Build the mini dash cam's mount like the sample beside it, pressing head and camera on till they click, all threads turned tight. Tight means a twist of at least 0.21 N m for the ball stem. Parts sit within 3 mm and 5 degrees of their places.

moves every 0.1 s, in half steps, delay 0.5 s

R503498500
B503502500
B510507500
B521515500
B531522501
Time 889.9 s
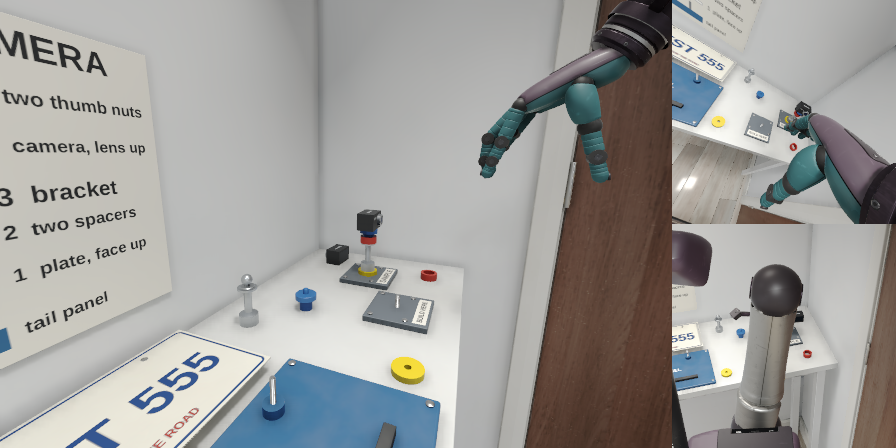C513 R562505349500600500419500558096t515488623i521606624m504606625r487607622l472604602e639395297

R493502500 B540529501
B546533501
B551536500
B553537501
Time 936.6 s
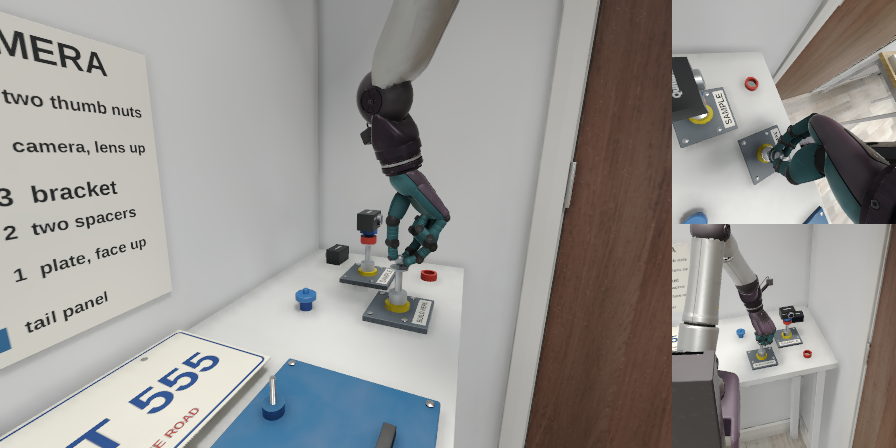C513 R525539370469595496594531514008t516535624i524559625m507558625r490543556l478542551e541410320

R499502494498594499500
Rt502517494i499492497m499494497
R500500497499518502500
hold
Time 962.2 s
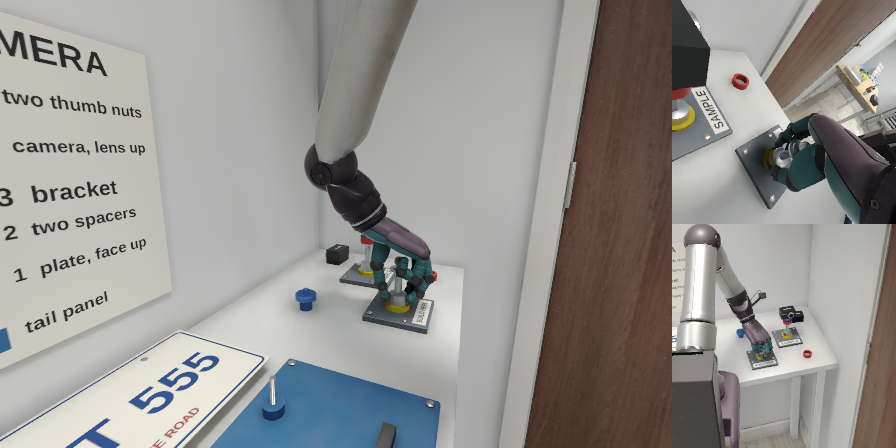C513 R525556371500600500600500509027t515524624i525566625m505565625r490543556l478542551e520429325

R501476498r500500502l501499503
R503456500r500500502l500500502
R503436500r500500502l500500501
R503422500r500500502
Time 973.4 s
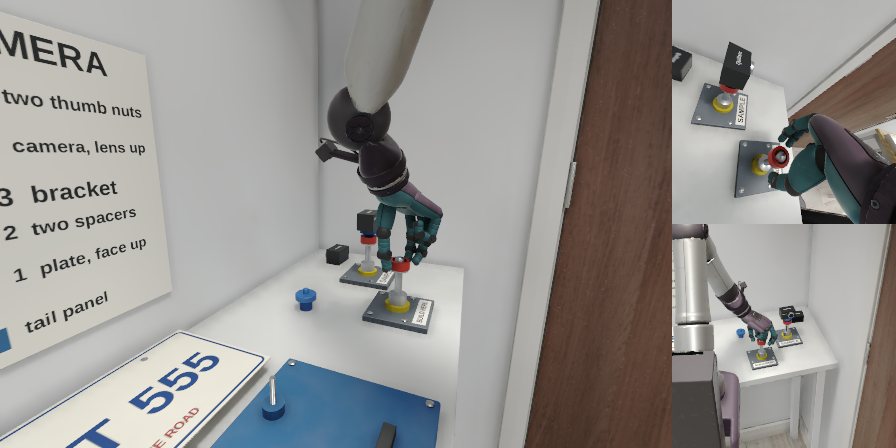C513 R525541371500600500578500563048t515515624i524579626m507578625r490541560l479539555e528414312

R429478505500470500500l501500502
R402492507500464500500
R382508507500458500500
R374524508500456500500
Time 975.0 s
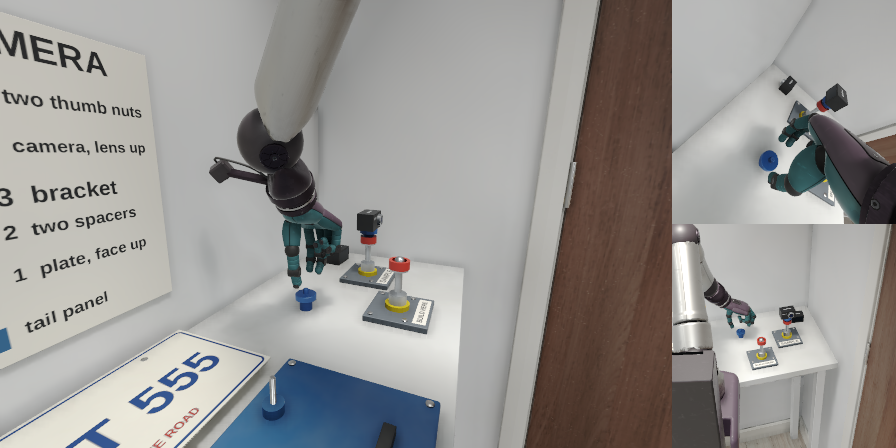C513 R486549374500600500536500593048t515515624i524578625m507578625r490540566l479539559e515425312

hold
R503514500
R503528500
R502540501
R502540501
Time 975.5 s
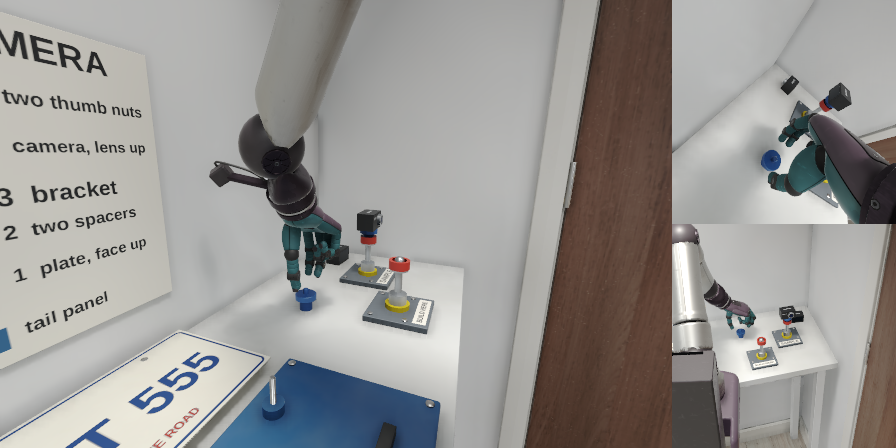C513 R486550374500600500536500593048t515515624i524578625m507578625r490540566l479539559e515425312

R502528501
R503514500
hold
hold
hold
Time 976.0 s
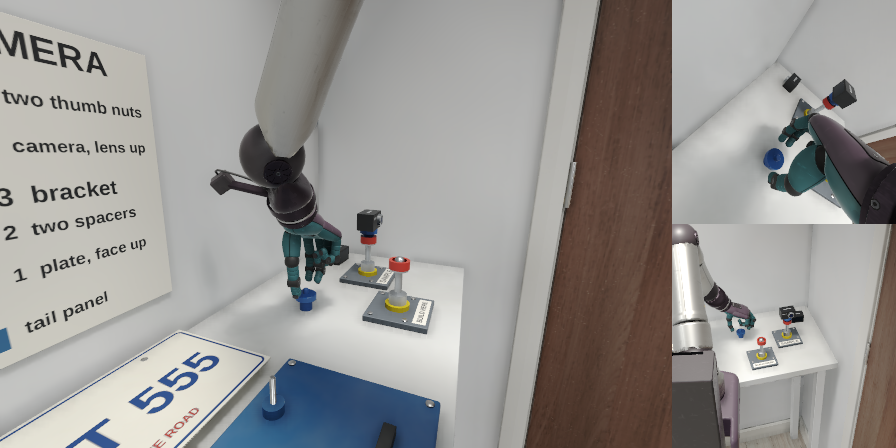C513 R486554374500600500536500593048t515515624i524578625m507578625r490540566l479539559e512429312

hold
Rt500505500i500495500m500495500
hold
Rt500505500m500495500
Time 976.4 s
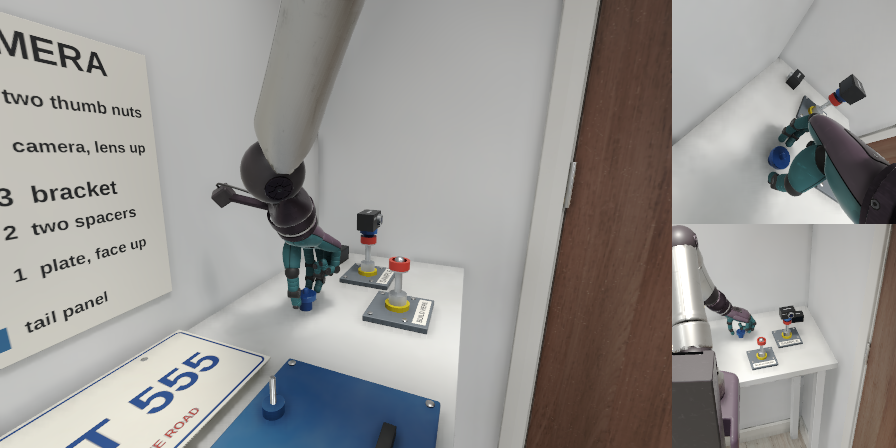C513 R486557374500600500536500593048t515515624i524578625m507578625r490540566l479539559e511430312

Rt500504500i500496500m500495500
Rt500504500i500496500m500495500
Rt500504500i500496500m500495500
Rt500504500i500496500m500495500
Rt500499500i500496500m500501500
Ri500499501m500501500
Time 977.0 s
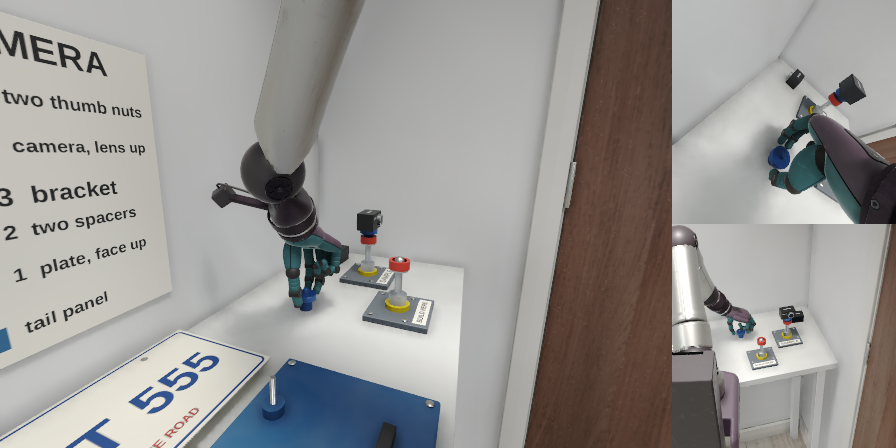C513 R486557374500600500536500593038t515520624i524573625m506573625r490540566l479539559e511430312

Rt500507499i499500500m500497499r500500499
Rt501514497i499498499m500493498r500500497l500500498
Rt501510498m500495499
R503490500t501510498i500495499m500494498r500500497l501500497
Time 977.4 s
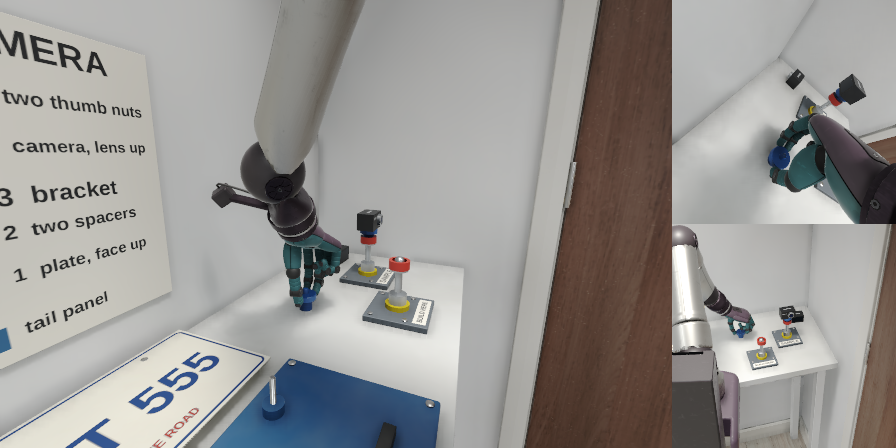C513 R486557374500600500536500593031t515522625i524568625m507568626r490540566l479539559e511430312

R503472500t500510498r500500497
R514446498500502500500l501501497e533462499
R530422497500506500500r500500497
R558408496500512500500
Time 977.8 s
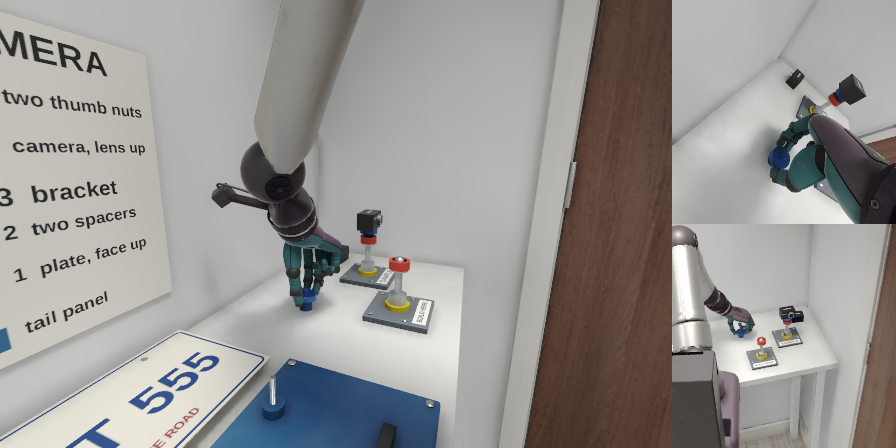C513 R486557374500600500536500593030t515524624i523569625m507569625r490540565l479539558e511430312

R588404493500518500500r499500497l500500498
R612408491500520500500
R628418488498522499500t501511498m499493498r500501497l500500498
R631436488498522499500t501513497i499494498r500501498l500501499
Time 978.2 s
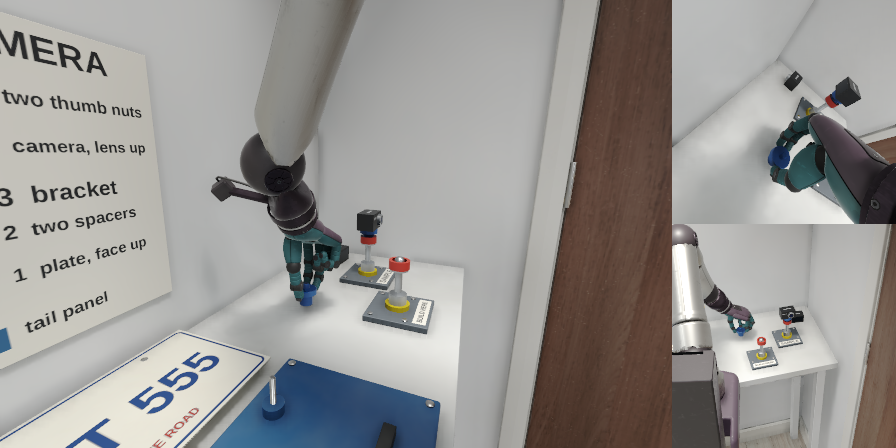C513 R487554374500600500536500593030t515524624i524568625m507569625r491540562l480539555e513427312

R624456490498522499500t501514497m499492497e568454483
R602480494500520500500r500501499l500501499e546472492
R572500497500516500500
R544510498
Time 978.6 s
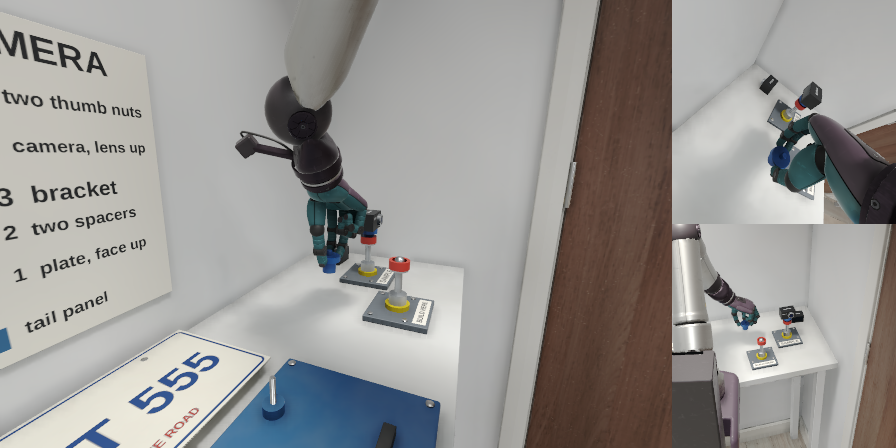C513 R501536372500600501545500589030t515524624i524568625m507569625r490540558l479540553e529411307

R521508498500506500500m500493498r499502499l500501500
hold
hold
hold
